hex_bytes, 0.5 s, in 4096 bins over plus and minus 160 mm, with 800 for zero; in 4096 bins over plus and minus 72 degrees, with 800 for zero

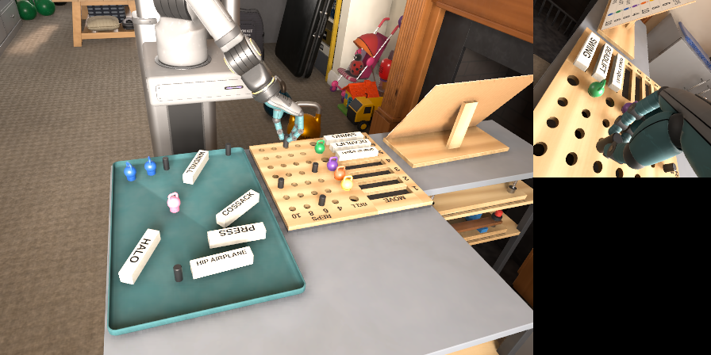R 69 462 794, 0 100 -1, 100 0 -7, 6, tips 12 29 105, 18 49 106, 3 47 105. Base. Camera 548, 3 60 80, 100 -5 0

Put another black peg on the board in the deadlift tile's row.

85A8648C48057FA7BEFFF7FF8017F3800800800800800800800800800
